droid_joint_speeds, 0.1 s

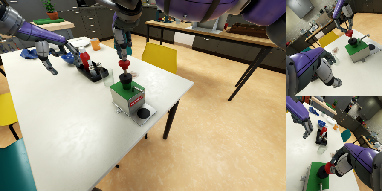R joints 147 15 -88 86 -100 76 -125, 585 71 243, -1 0 -100, 94 35 -1, 9, tips 15 36 123, 24 59 125, 6 60 125, -10 40 65. L joints 146 68 -91 99 102 -68 -3, 558 272 219, 1 1 -100, -81 59 0, 60, tips 16 -9 125, 24 -84 125, 7 -84 125, -10 -40 66. Torso joints 255. Base. Head 0 43. Camera 213 0 402, 73 0 -68, 0 -100 0

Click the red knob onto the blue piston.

[-0.03, 0.01, -0.02, 0.03, -0.04, -0.03, 0.03, 0.92, 0.009, 0.034, -0.015, 0.001, -0.012, -0.006, 0.000, 0.000, 0.000, 0.000, 0.000, 0.000, 0.00, 0.00, 0.00, 0.00, 0.00, 0.00, 0.00, 0.37, 0.000, 0.000, 0.000, 0.000, 0.000, 0.000, 0.000, 0.000, 0.000, 0.000, 0.000, 0.000, 0.000, 0.000, 0.000, 0.00, 0.00, 0.00]
